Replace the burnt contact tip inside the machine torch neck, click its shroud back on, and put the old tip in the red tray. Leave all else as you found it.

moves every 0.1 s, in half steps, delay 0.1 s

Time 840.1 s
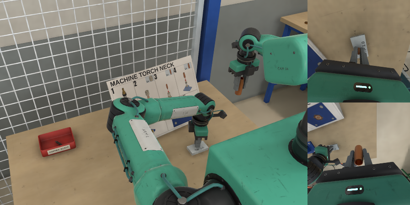C538 R590678503500600500591500542027e673635462 L548727470500600500502500400008e481639413

L498404495
L485392493
L470394488e466438489
L449404481e451440477
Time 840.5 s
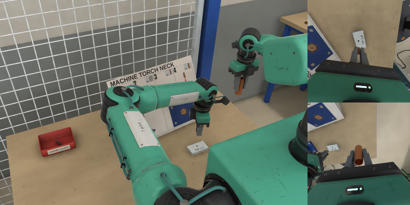C538 R590678502500600500591500542027e673635462 L546707470500600500502500400008e475627412

Re497504503 L432416475e435446468
L417428470
L409434469
L404450464
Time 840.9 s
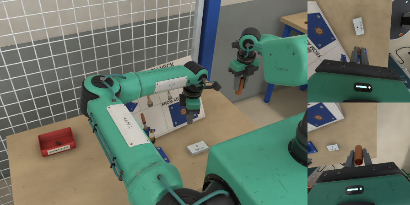C538 R590678503500600500591500542027e673635462 L532691465500600500502500400008e460616403

L401452465
L401462465
L403474466
L419494471
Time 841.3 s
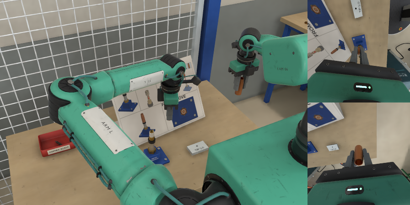C538 R590678502500600500591500542027e673635462 L511682458500600500502500400008e445612390

L438512478
L463524485
L484524492
L495514496
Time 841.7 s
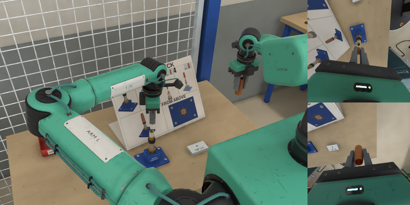C538 R590678502500600500591500542027e673635462 L500685454500600500502500400008e440614385

hold
hold
hold
hold
L501512498
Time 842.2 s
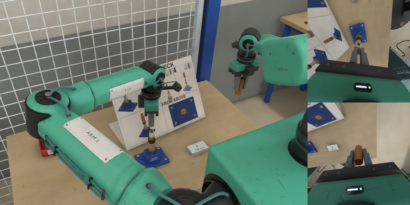C538 R590678502500600500591500542027e673635462 L500686454500600500502500400008e440615385

L502522496
L502524496
L499518497503500499500
L499514497
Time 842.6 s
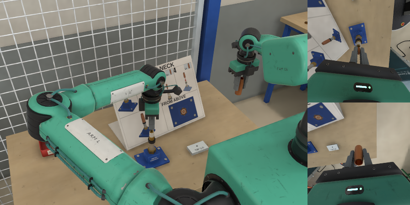C538 R590678503500600500591500542027e673635462 L500691454500600500502500400008e440617385

L499510497
L499508497
L499506497
hold
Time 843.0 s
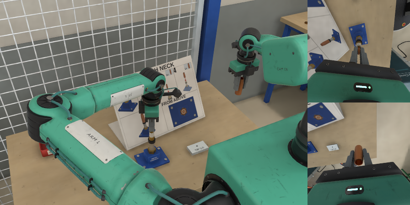C538 R590678503500600500591500542027e673635462 L500693454500600500502500400009e440618386

hold
L500502496500544500500
L500502496500588500500e503502503
L500502496500608500500
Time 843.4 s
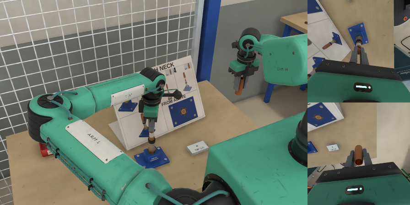C538 R590678502500600500591500542027e673635462 L500693454500600500473500404008e440618386

L500502496500610500500
L500502496500610500500
L499502497502612501500
L499502497502612501500
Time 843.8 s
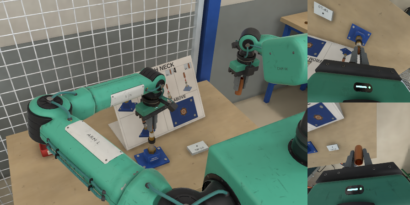C538 R590678502500600500591500542027e673635462 L500693454500600500412500452008e440619386

L499502497499612502500e503504503
L499502497499610502500
L499502497502610501500
L499502497502612501500
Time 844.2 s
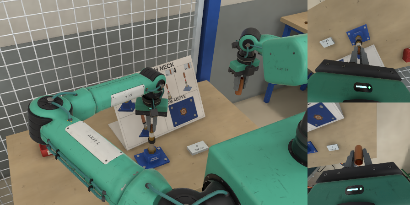C538 R590678502500600500591500542027e673635462 L500693454500600500404500529008e440620386

L499502497500612500500
L499502497500612500500e503504503
L499502497502610501500
L499502497502610501500
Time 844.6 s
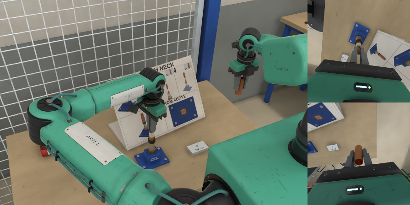C538 R590678502500600500591500542027e673635462 L500693454500600500454500589008e439621386

L499502497500610500500
L499502497499612502500
L499502497501612503500e503502503
L499502497502612501500
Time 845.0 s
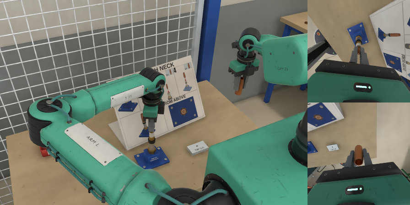C538 R590678502500600500591500542027e673635462 L500693454500600500531500595008e439621386

L499500497502612501500
L499500497501610503500
L499500497501610503500
L499500497502610501500e505498504
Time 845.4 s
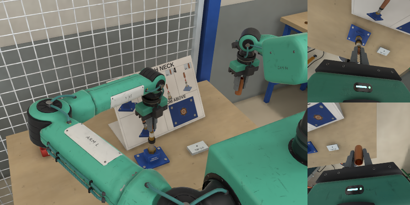C538 R590678502500600500591500542027e673635462 L500693454500600500590500545008e439622385

L499500497502612501500
L499500497502612501500
L499500497502604501500
L499500497502566501500
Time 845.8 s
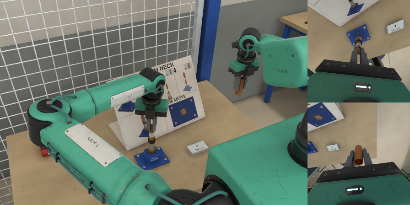C538 R590678502500600500591500542027e673636462 L500693455500600500595500468008e439622385

hold
L499500497500504500500
hold
hold
L499500497502498501510
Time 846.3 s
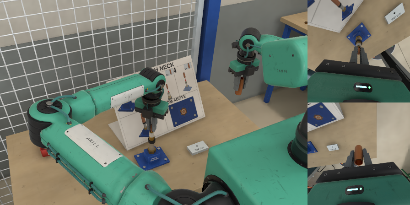C538 R590678502500600500591500542027e673636462 L500693455500600500591500458008e439622385

L499500497502492501500
L499500497500456500500
L499498497501416498500
L501498498501396498500e503496503
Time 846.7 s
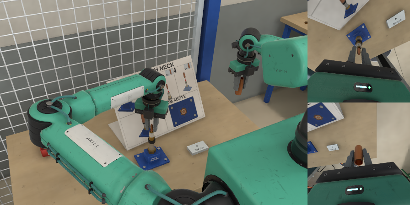C538 R590678502500600500591500542027e673636462 L500693455500600500599500487018e439622385

L499498497500392500500
L499496497500392500500
L500498496501392498500
L499498497501394498500
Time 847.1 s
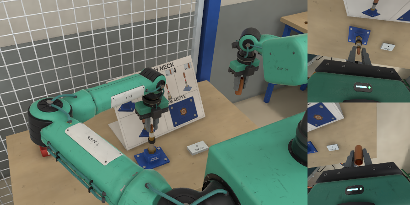C538 R590678502500600500591500542027e673635462 L500693455500600500580500561018e439622386

L499498497501394498500e503500503
L499498497500392500500
L499498497500392500500
L500500496501392498500e505498504
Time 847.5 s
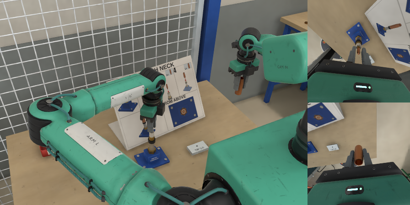C538 R590678502500600500591500542027e673635462 L500693455500600500514500599018e440621386

L499498497501392498500
L499498497501392498500
L499496497500392500500
L500498496500392500500
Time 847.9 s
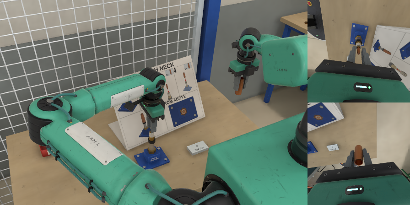C538 R590678502500600500591500542027e673635462 L500693455500600500440500580018e440621386

L500498496500392500500
L499500497501394498500e503498503
L499500497501392498500
L499498497500392500500
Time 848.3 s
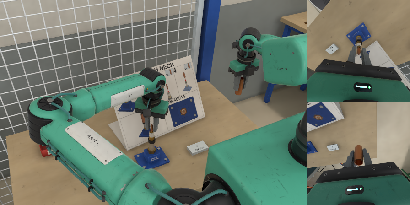C538 R590678503500600500591500542027e673635462 L500693455500600500401500515018e440620386

L500498496500392500500
L499496497500392500500e505494504
L499498497501392498500
L499498497500394500500
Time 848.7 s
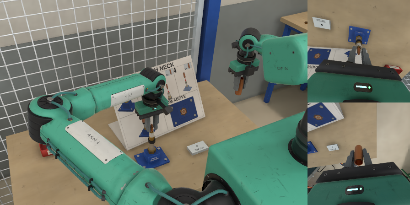C538 R590678502500600500591500542027e673635462 L500693455500600500419500441018e440619386

L499498497500394500500
L499498497500392500500
L499498497501392498500e505494504
L499498497500392500500
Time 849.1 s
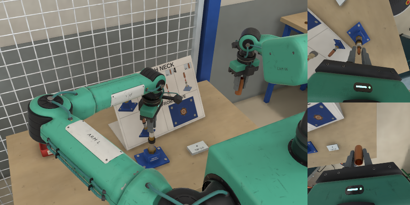C538 R590678502500600500591500542027e673635462 L500693455500600500484500401018e440618386

L499498497500400500481
L500498496500436500500
L499498497502484501500
L499498497500542500500
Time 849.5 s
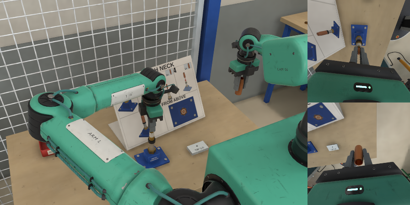C538 R590678502500600500591500542027e673635462 L500693455500600500530500404009e440617386

L499498497500588500500
L499498497500610500500
L499498497502614501500
L499498497502612501500e503502503
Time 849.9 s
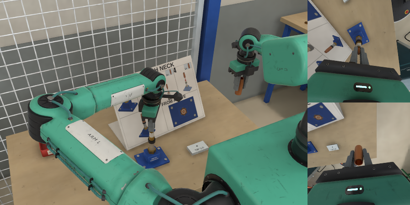C538 R590678502500600500591500542027e673635462 L500693454500600500460500408008e440619386

L499498497500612500500
L501498498502614501500
L501498498502614501500
L501498498502614501500
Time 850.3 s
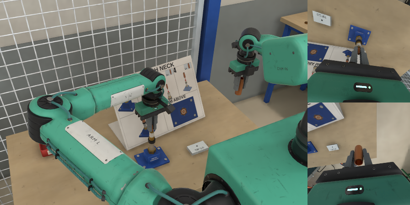C538 R590678502500600500591500542027e673635462 L500693454500600500406500467008e440620386

L501498498502614501500
L501498498502614501500e503502503
L501498498502612501500
L501498498502614501500
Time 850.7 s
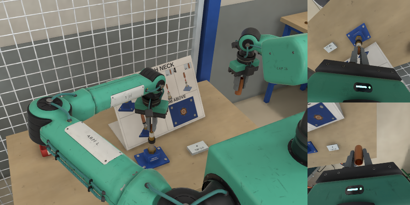C538 R590678502500600500591500542027e673635462 L500693454500600500411500546008e440620386

L501498498500614500500
L501498498500614500500
L501498498502612501500e505498504
L501498498502614501500
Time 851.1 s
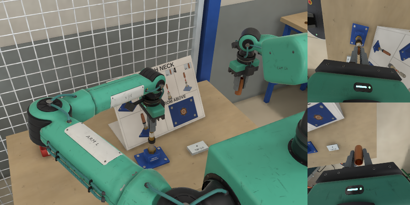C538 R590678502500600500591500542027e673635462 L500693454500600500473500596008e440621386

L501500498502614501500
L501498498502612501500
L501498498502612501500
L501498498502614501500
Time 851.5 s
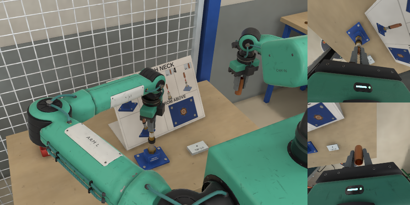C538 R590678502500600500591500542027e673636462 L500693455500600500552500585008e439622385

L501498498502614501500e503500503
L501498498502614501500
L501500498502614501500
L501498498502614501500
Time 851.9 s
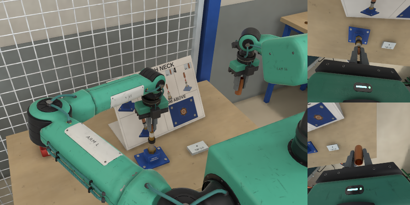C538 R590678502500600500591500542027e673635462 L500693455500600500598500519008e439622386

L501498498502606501500
L499498497502566501500
L499498497502526501500
hold
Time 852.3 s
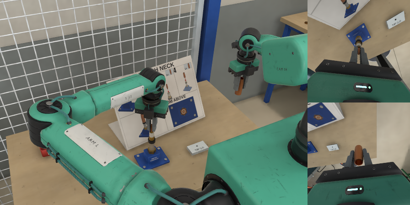C538 R590678502500600500591500542027e673635462 L500693455500600500595500469008e439622386

hold
hold
L501498498502498501510
L501498498502490501500
L499498497500454500500
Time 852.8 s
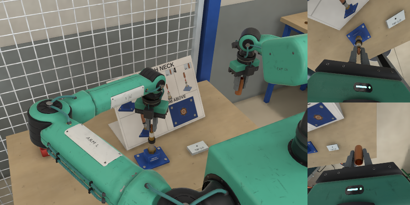C538 R590678502500600500591500542027e673635462 L500693455500600500595500470018e440622386

L497498497501414498500e500498500
L500500496501392498500
L500498496501386498500
L499498497501386498500e505496504
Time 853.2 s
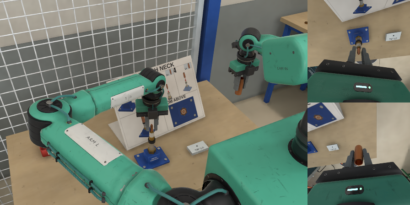C538 R590678502500600500591500542027e673635462 L500693454500600500595500531018e439622386

L499498497500386500500
L499498497500388500500
L499498497501386498500
L499500497501386498500
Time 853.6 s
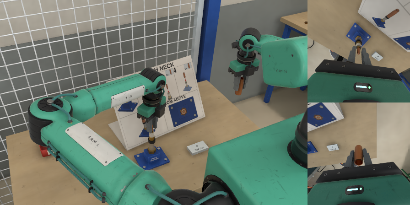C538 R590678503500600500591500542027e673636462 L500693455500600500542500591018e440621386

L500500496501386498500
L500498496501386498500
L499498497500388500500e503496503
L499498497500388500500
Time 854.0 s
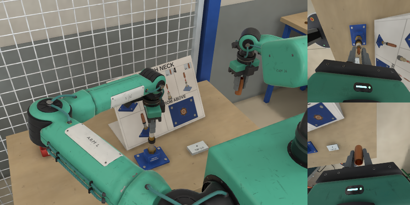C538 R590678502500600500591500542027e673635462 L500693455500600500462500592018e440621386

L501498498501386498500
L499500497501386498500e500500500
L499498497500386500500
L499498497500388500500
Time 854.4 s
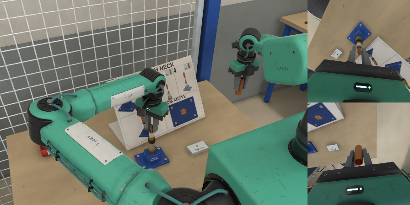C538 R590678502500600500591500542027e673635462 L500693455500600500406500535018e440620386

L499498497500388500500
L499498497501386498500e505494504
L499498497501386498500
L500496496500386500500
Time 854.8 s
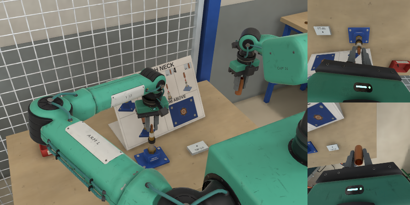C538 R590678502500600500591500542027e673635462 L500693455500600500410500455018e440619386

L499498497500388500500
L499498497500388500500
L499498497501386498500
L499498497501386498500e505492504
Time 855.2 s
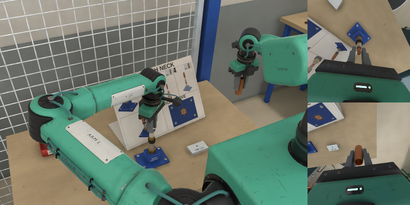C538 R590678502500600500591500542027e673635462 L500693455500600500471500404018e440619386

L499498497500394500481
L499498497500434500500
L500500496500482500500
L499500497500542500500
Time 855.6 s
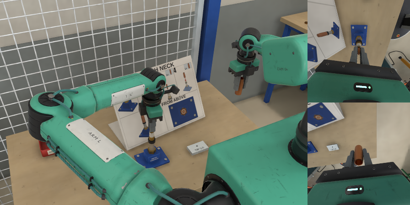C538 R590678502500600500591500542027e673635462 L500693455500600500530500405009e440617386

L499500497500588500500
L499500497500610500500
L499500497502614501500
L499500497502614501500
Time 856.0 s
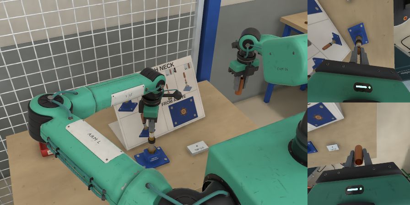C538 R590678502500600500591500542027e673635462 L500693454500600500470500405008e440619386

L498500499502612501500
L500500500502614501500e503502503
L500500500502614501500
L500500500502612501500
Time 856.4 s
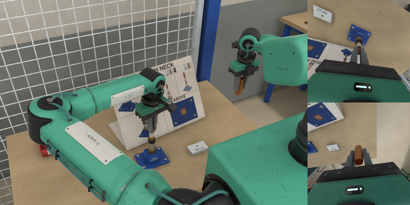C538 R590678502500600500591500542027e673635462 L500693454500600500410500457008e440620386

L500500500502612501500
L500500500502614501500
L500500500502614501500
L500500500502614501500e500500500
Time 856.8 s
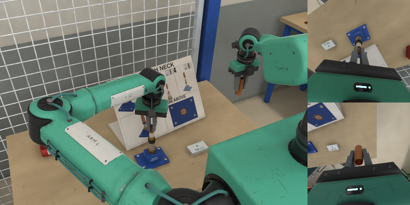C538 R590678502500600500591500542027e673635462 L500693454500600499407500537008e440621386

L500500500502614501500
L501500498502612501500
L501500498502612501500
L501500498500614500500
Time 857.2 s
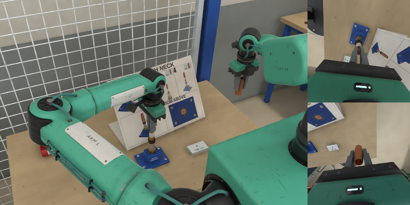C538 R590678502500600500591500542027e673635462 L500693454500600500463500593008e440621386

L501500498500614500500
L501500498502614501500e503502503
L501500498502614501500
L501500498500614500500
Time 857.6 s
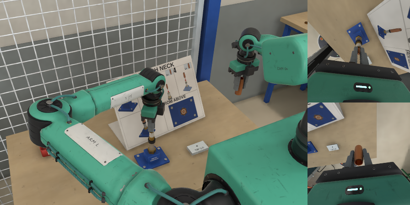C538 R590678502500600500591500542027e673635462 L500693455500600500544500590008e439621386

L501500498500614500500
L501500498502614501500
L501500498502614501500
L501500498502612501500e505498504
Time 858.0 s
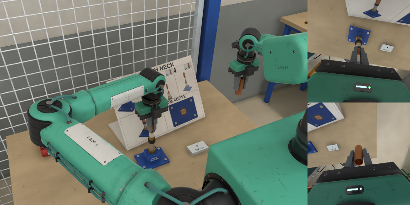C538 R590678502500600500591500542027e673635462 L500693455500600500596500529008e439623386

L501500498502604501500
L501500498502568501500
hold
hold
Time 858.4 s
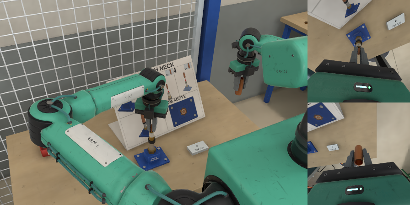C538 R590678502500600500591500542027e673636462 L500693455500600500595500470008e440622386

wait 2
L499500497500500500510
L499500497500492500500
L499500497502454501500
L499500497503412499500
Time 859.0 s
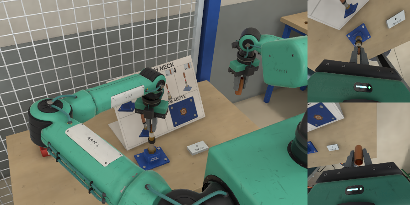C538 R590678502500600500591500542027e673636462 L500693455500600499597500475008e440622386

L499498497501390498500
L499498497501386498500
L501498498500386500500e503498503
L500498496500386500500
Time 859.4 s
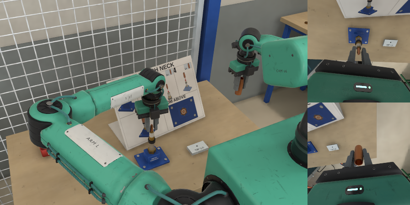C538 R590678502500600500591500542027e673636462 L500693455500600500587500549018e439622386

L499498497500386500500
L499498497501388498500e500498500
L499498497501388498500
L499498497500386500500
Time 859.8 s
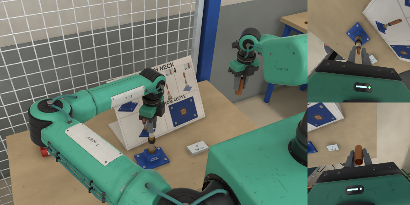C538 R590678502500600500591500542027e673635462 L500693455500600500523500597018e440621386

L499500497500386500500
L499498497502386501500e505494504
L500498496501386498500
L500496496501388498500
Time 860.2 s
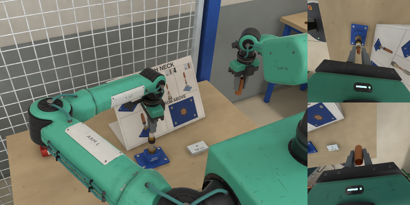C538 R590678502500600500591500542027e673636462 L500694455500600500444500583018e440620386

L499498497501388498500
L499498497500386500500
L499498497500386500500
L499498497500388500500e505494504
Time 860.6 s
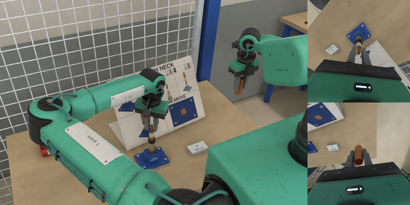C538 R590678502500600500591500542027e673635462 L500693455500600500401500516018e440621386

L499498497501388498500
L500498496501386498500
L500498496500386500500
L499498497500388500500
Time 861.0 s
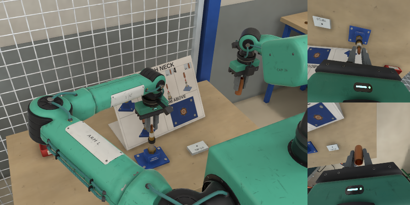C538 R590678502500600500591500542027e673636462 L500693455500600500421500438018e440620386

L499498497500388500500e505492504
L499498497501386498500
L499498497501386498500
L499500497500394500481
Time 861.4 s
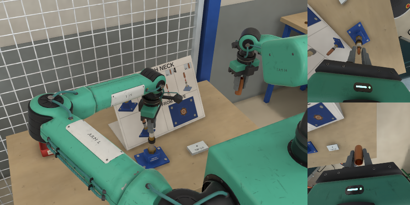C538 R590678502500600500591500542027e673636462 L500693455500600500491500400018e440618386

L499498497500434500500
L501498498500482500500
L501498498500542500500
L501498498500588500500
